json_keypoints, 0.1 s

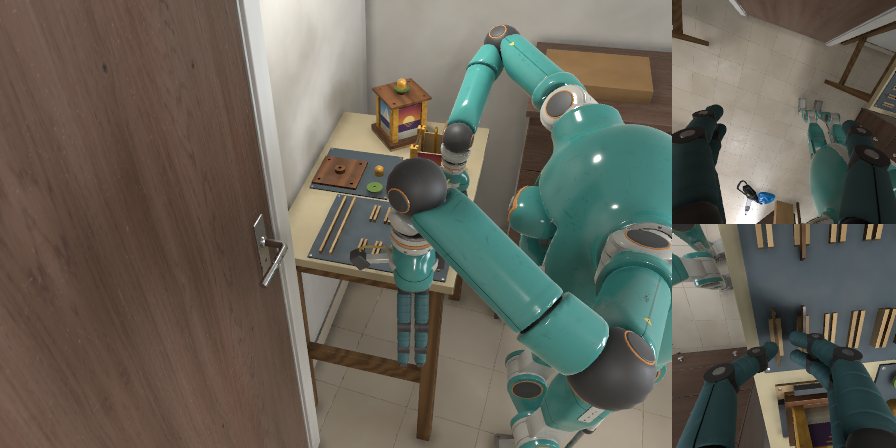R 283 -300 54, 6 -2 -100, 96 -26 6, 12, tips 0 -15 145, 12 14 146, -12 14 147. L 398 351 417, 0 -1 -100, 0 -100 1, 126, tips 0 75 145, 12 -74 147, -12 -74 147. Base. Camera 430 937 1111, 9 -74 -66, -100 -7 -5
{"right": {"points": [275.8, -298.3, 174.0, 267.6, -296.1, 53.2, 298.4, -304.3, 55.2], "thumb": [0.0, -15.1, 145.4], "index": [11.5, 13.8, 146.4], "middle": [-11.5, 13.9, 146.7]}, "left": {"points": [397.6, 352.2, 537.5, 398.2, 278.3, 418.0, 398.1, 424.4, 416.9], "thumb": [0.0, 75.1, 145.4], "index": [11.5, -74.0, 146.6], "middle": [-11.5, -74.0, 146.6]}, "base": [0.0, 0.0, 0.000]}

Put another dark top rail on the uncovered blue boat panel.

{"right": {"points": [268.4, -296.0, 160.5, 260.1, -293.6, 39.7, 291.2, -301.4, 41.7], "thumb": [0.0, -15.2, 145.3], "index": [11.5, 13.6, 146.4], "middle": [-11.5, 13.4, 146.7]}, "left": {"points": [397.9, 352.1, 537.1, 398.4, 278.2, 417.6, 398.3, 424.3, 416.6]}, "base": [-0.1, 0.1, 0.000]}
